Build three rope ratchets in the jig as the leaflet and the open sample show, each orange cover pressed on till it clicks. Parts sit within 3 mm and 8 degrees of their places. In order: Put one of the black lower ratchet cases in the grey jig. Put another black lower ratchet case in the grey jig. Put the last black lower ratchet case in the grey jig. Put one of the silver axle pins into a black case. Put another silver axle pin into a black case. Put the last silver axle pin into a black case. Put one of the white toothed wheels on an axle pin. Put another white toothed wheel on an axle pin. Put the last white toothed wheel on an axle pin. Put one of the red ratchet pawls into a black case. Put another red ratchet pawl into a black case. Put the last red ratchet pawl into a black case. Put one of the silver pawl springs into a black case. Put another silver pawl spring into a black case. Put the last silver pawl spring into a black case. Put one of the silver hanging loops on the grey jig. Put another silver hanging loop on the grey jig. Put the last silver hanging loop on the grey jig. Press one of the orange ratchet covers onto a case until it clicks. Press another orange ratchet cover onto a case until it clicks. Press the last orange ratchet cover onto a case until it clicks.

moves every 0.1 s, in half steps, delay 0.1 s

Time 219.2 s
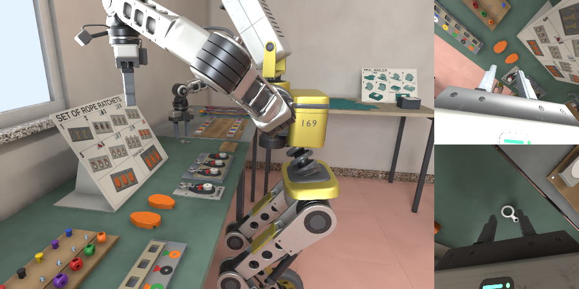C519 R459602582500600500578500563044e522532614 L448533421500600500469500595044e500508381

R503528504
R502518501
R500510500
R500508500
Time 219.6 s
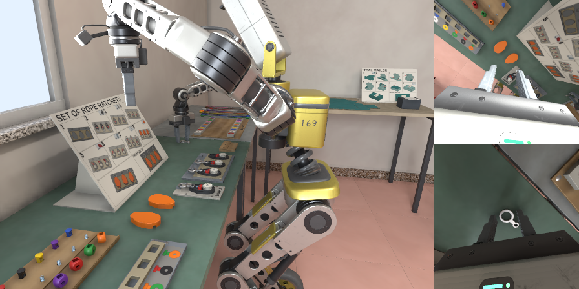C519 R459607582500600500577500564044e521534615 L448533421500600500469500595044e500508381

hold
R500502500
hold
hold
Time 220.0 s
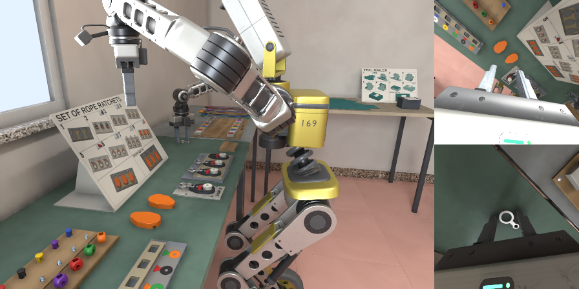C519 R459608582500600500577500564044e521534615 L448533421500600500469500595044e500508381

hold
hold
hold
hold
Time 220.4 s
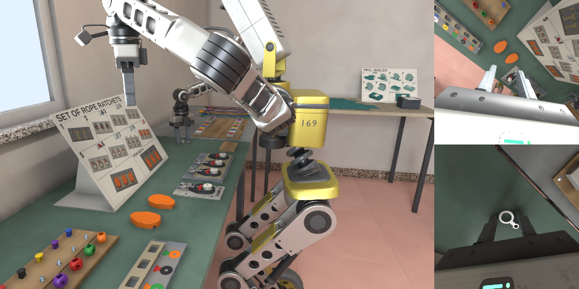C519 R459608582500600500577500564044e521534615 L448533421500600500469500595044e500508381

hold
hold
hold
hold
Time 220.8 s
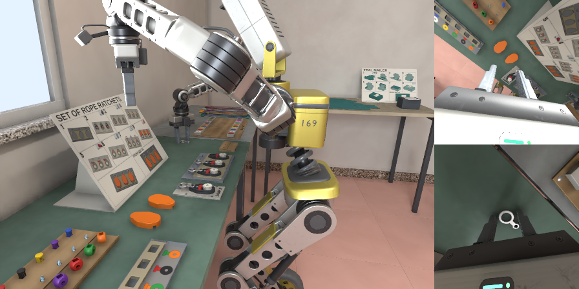C519 R459608582500600500577500564044e521534615 L448533421500600500469500595044e500508381

hold
hold
hold
hold
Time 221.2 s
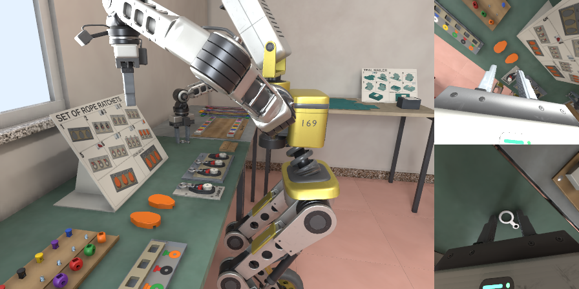C519 R459608582500600500577500564044e521534615 L448533421500600500469500595044e500508381

hold
hold
hold
hold
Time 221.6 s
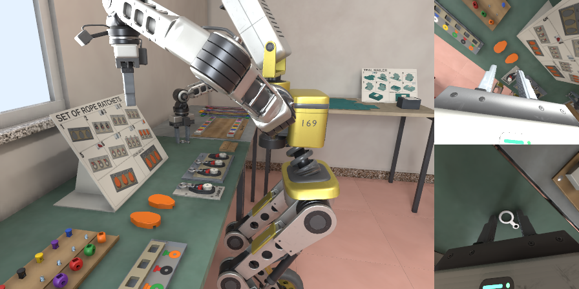C519 R459608582500600500577500564044e521534615 L448533421500600500469500595044e500508381

hold
R500500500500500500460
R500500500500500500460
R500500500500500500468
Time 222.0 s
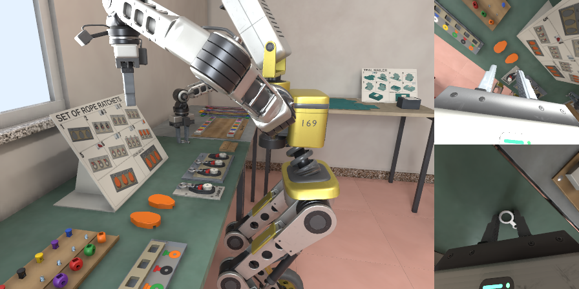C519 R459608582500600500577500564031e521534615 L448533421500600500469500595044e500508381

hold
R500494500
R500480500
R503460495
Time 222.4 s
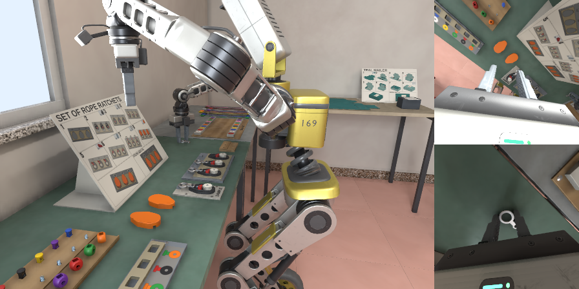C519 R459606582500600500577500564031e522534615 L448533421500600500469500595044e500508381

R506442485
R515434465501496498500
R531438432501494498500
R545454404500492500500
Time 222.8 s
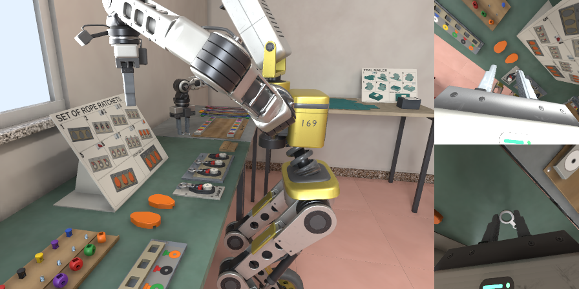C519 R463593575500600500576500565031e522530614 L448533421500600500469500595044e500508381

R551472391500492500500
R553486388500492500500e462472474
R552498390498492499500e454470468
R550504390498492499500
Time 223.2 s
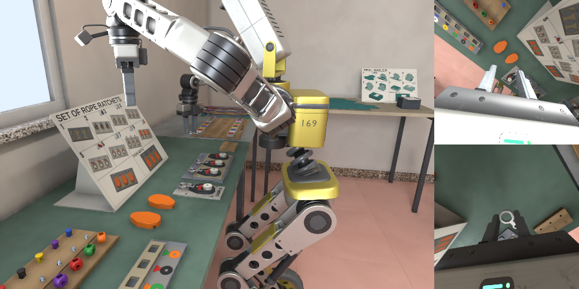C519 R472589554499600501572500569031e518526611 L448533421500600500469500595044e500508381

R548510394498492499500
R545518404498492499500
R540530415498494499500
R530538434498496499500
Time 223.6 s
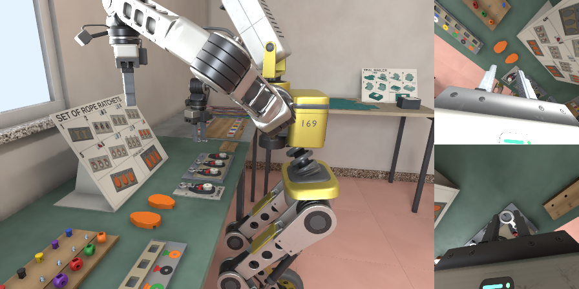C519 R482592533500600500568500573031e505522602 L448533421500600500469500595044e500508381

R517540461
R506532485e483508486
hold
hold
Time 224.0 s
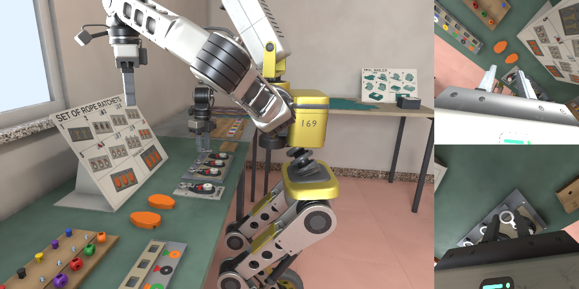C519 R486599526500600500567500574031e496524594 L448533421500600500469500595044e500508381

R500500500 L500500500
hold
hold
hold
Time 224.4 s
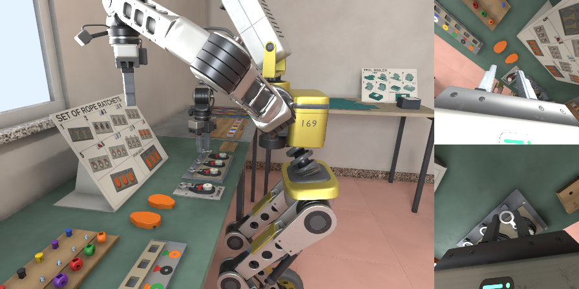C519 R486599526500600500567500574031e496523594 L448533421500600500469500595044e500508381

hold
hold
hold
hold
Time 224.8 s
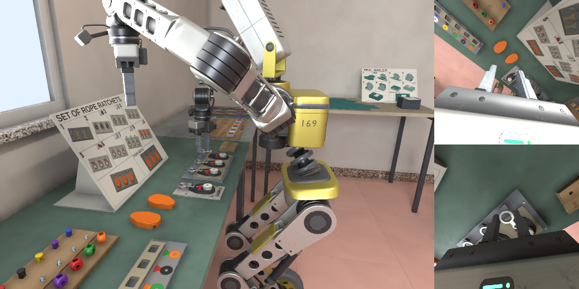C519 R486599526500600500567500574031e496523594 L448533421500600500469500595044e500508381

hold
hold
hold
hold
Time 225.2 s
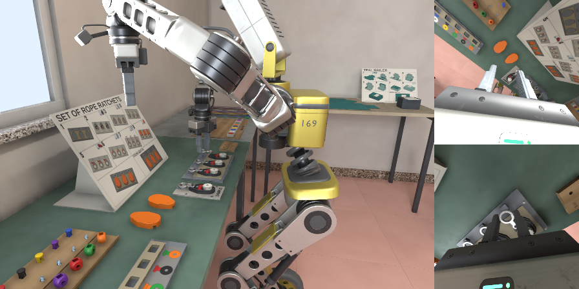C519 R486599526500600500567500574031e496523594 L448533421500600500469500595044e500508381

hold
hold
hold
hold
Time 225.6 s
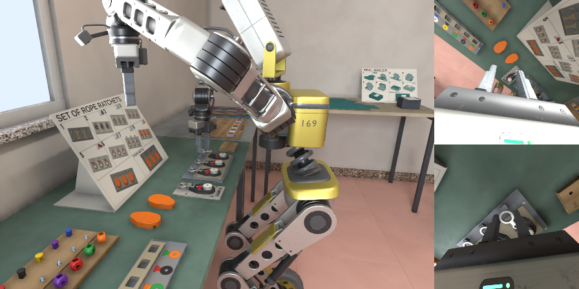C519 R486599526500600500567500574031e496523594 L448533421500600500469500595044e500508381

hold
hold
hold
hold
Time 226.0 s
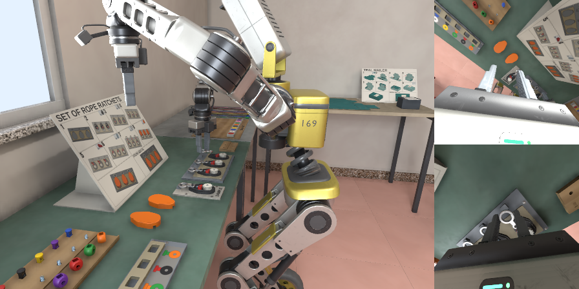C519 R486599526500600500567500574031e496523594 L448533421500600500469500595044e500508381

hold
hold
hold
hold
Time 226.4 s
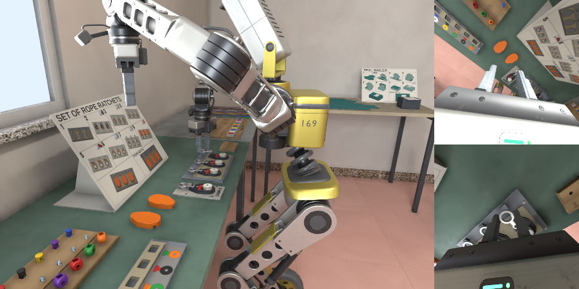C519 R486599526500600500567500574031e496523594 L448533421500600500469500595044e500508381

hold
hold
hold
hold
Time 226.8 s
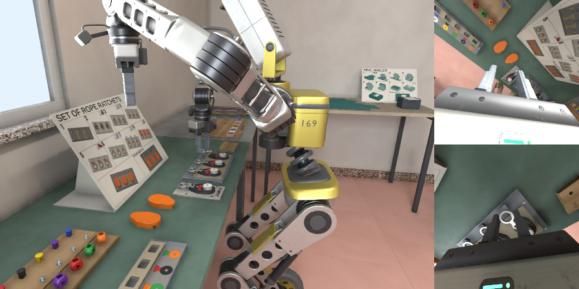C519 R486599526500600500567500574031e496523594 L448533421500600500469500595044e500508381

hold
hold
hold
hold
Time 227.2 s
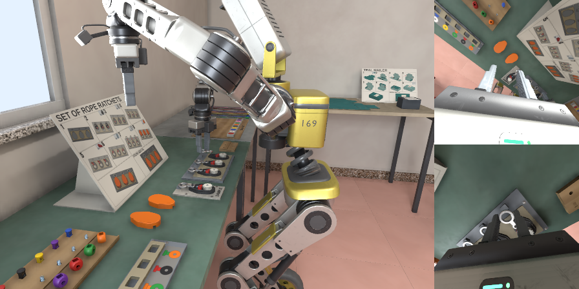C519 R486599526500600500567500574031e496523594 L448533421500600500469500595044e500508381

hold
hold
hold
hold
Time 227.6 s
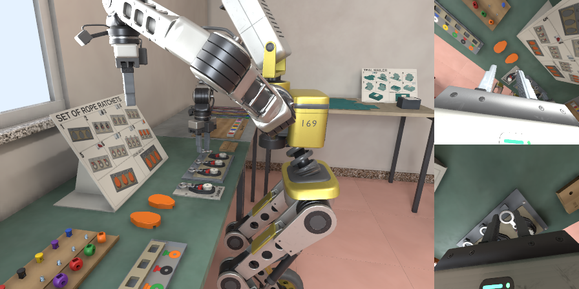C519 R486599526500600500567500574031e496523594 L448533421500600500469500595044e500508381

hold
hold
hold
hold
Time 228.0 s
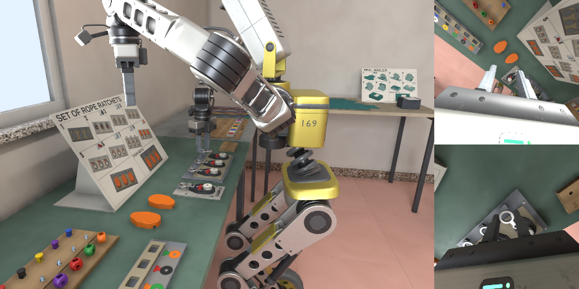C519 R486599526500600500567500574031e496523594 L448533421500600500469500595044e500508381

hold
hold
hold
hold
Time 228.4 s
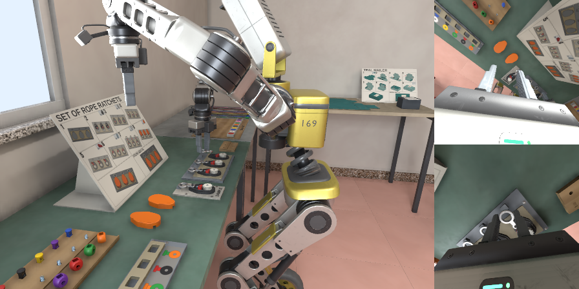C519 R486599526500600500567500574031e496523594 L448533421500600500469500595044e500508381

hold
hold
hold
hold
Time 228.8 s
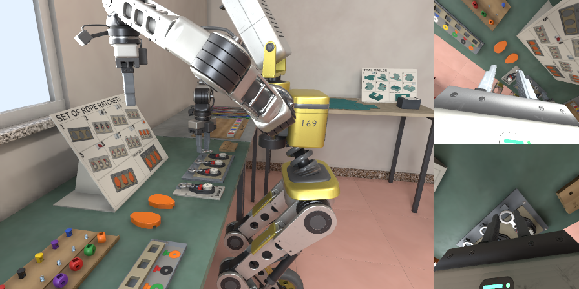C519 R486599526500600500567500574031e496523594 L448533421500600500469500595044e500508381

hold
hold
hold
hold
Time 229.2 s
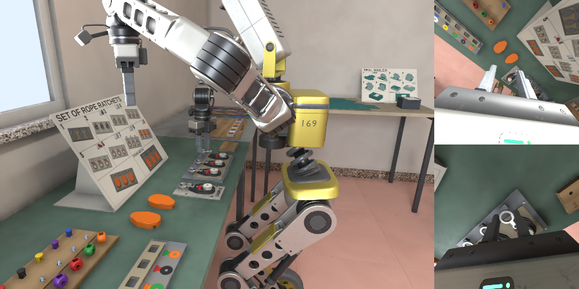C519 R486599526500600500567500574031e496523594 L448533421500600500469500595044e500508381

hold
hold
hold
hold
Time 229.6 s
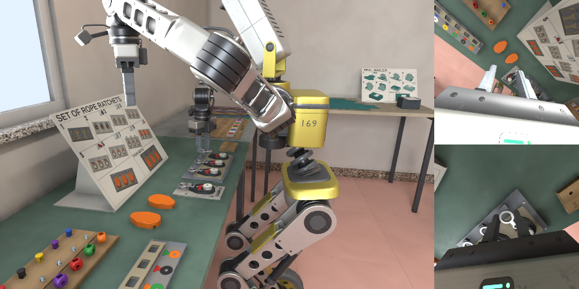C519 R486599526500600500567500574031e496523594 L448533421500600500469500595044e500508381

R501504503500496500500
R503508504500494500500
R503510502
R502510501
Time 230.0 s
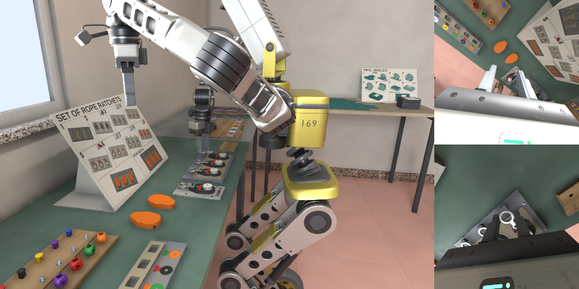C519 R486600526500600500565500576031e496524594 L448533421500600500469500595044e500508381

R500512500
R500512500
R500510500
R500508500
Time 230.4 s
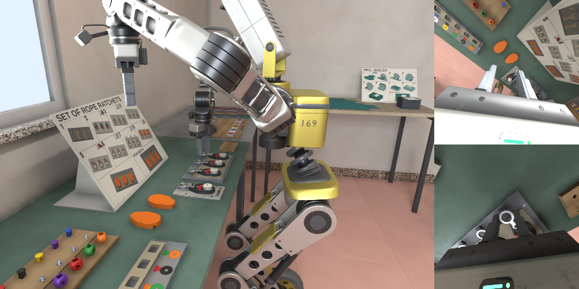C519 R486603526500600500565500576031e496525594 L448533421500600500469500595044e500508381

hold
hold
hold
hold
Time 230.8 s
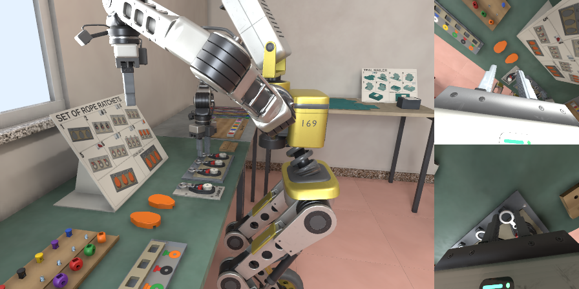C519 R486604526500600500565500576031e496526594 L448533421500600500469500595044e500508381

hold
hold
hold
hold
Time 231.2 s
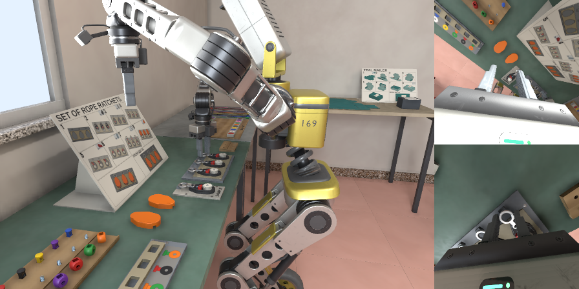C519 R486604526500600500565500576031e496526594 L448533421500600500469500595044e500508381

hold
hold
hold
hold
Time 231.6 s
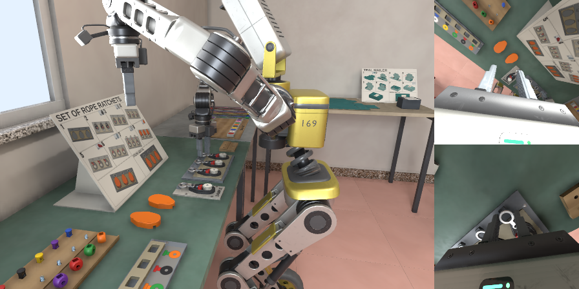C519 R486604526500600500565500576031e496526594 L448533421500600500469500595044e500508381

hold
hold
hold
hold
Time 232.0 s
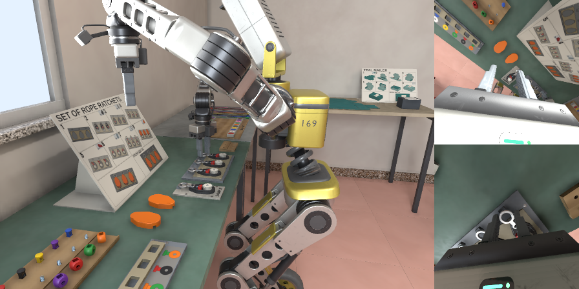C519 R486604526500600500565500576031e496526594 L448533421500600500469500595044e500508381

hold
hold
hold
hold
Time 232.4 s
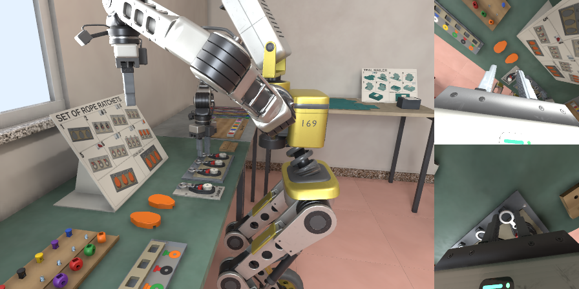C519 R486604526500600500565500576031e496526594 L448533421500600500469500595044e500508381

hold
hold
hold
hold
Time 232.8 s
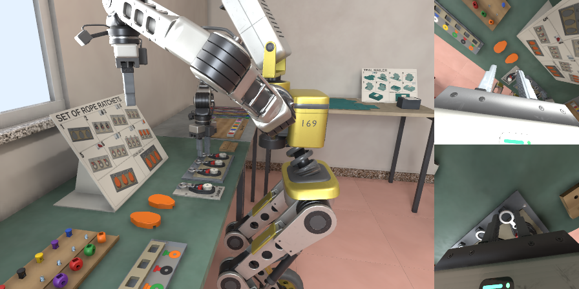C519 R486604526500600500565500576031e496526594 L448533421500600500469500595044e500508381

hold
hold
hold
hold
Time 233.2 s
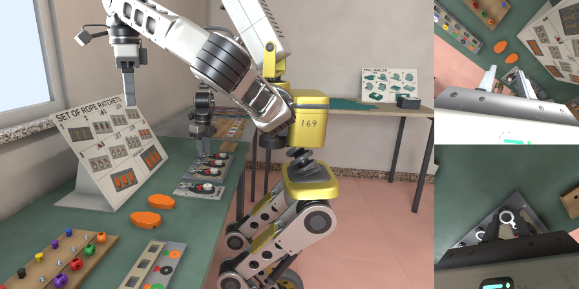C519 R486604526500600500565500576031e496526594 L448533421500600500469500595044e500508381

hold
hold
hold
hold
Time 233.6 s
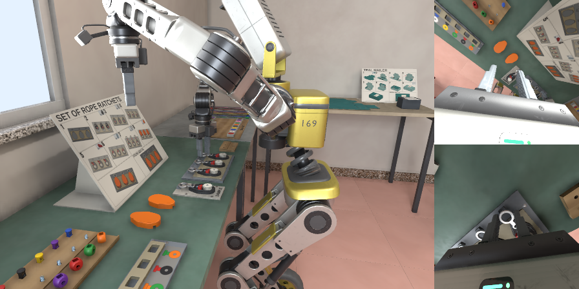C519 R486604526500600500565500576031e496526594 L448533421500600500469500595044e500508381

hold
hold
hold
hold
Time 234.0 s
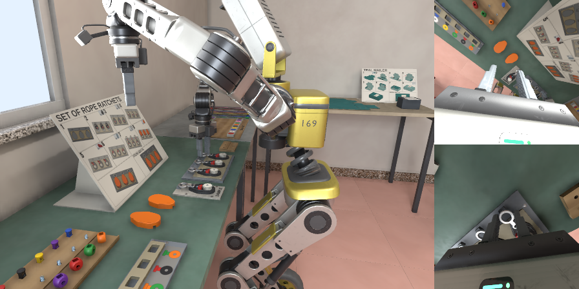C519 R486604526500600500565500576031e496526594 L448533421500600500469500595044e500508381

hold
hold
hold
hold
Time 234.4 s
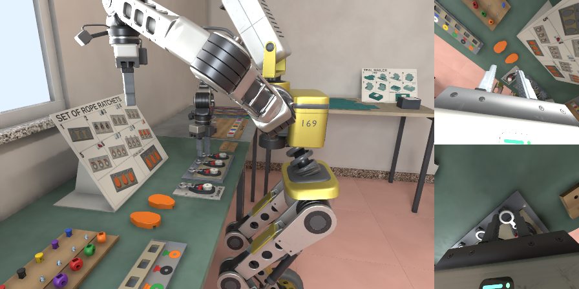C519 R486604526500600500565500576031e496526594 L448533421500600500469500595044e500508381

hold
hold
hold
hold
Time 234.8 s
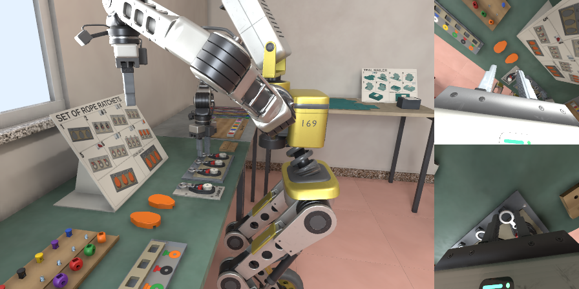C519 R486604526500600500565500576031e496526594 L448533421500600500469500595044e500508381

hold
hold
hold
hold
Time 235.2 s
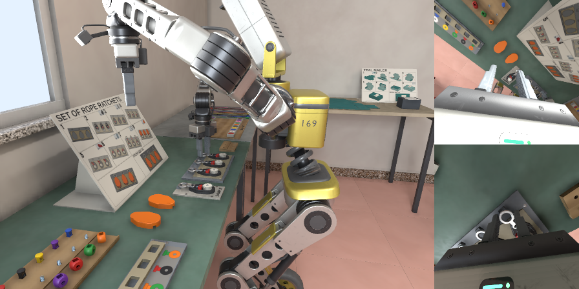C519 R486604526500600500565500576031e496526594 L448533421500600500469500595044e500508381

hold
hold
hold
hold
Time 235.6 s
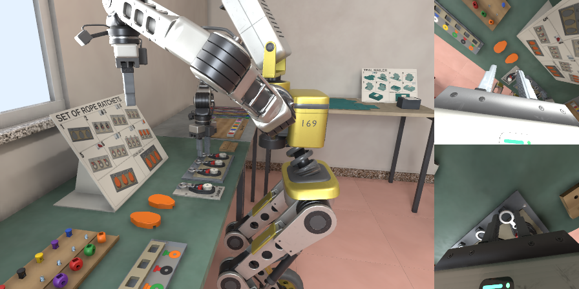C519 R486604526500600500565500576031e496526594 L448533421500600500469500595044e500508381

hold
hold
hold
hold
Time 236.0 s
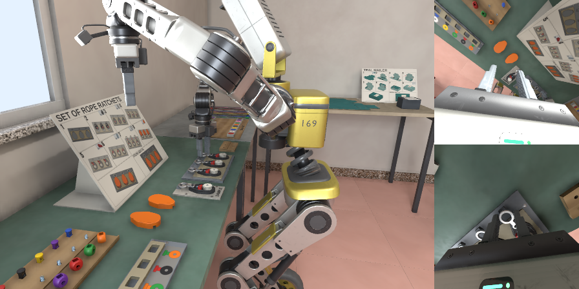C519 R486604526500600500565500576031e496526594 L448533421500600500469500595044e500508381

hold
hold
hold
hold
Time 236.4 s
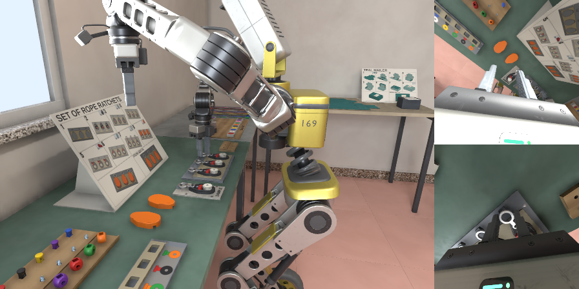C519 R486604526500600500565500576031e496526594 L448533421500600500469500595044e500508381

hold
hold
hold
hold
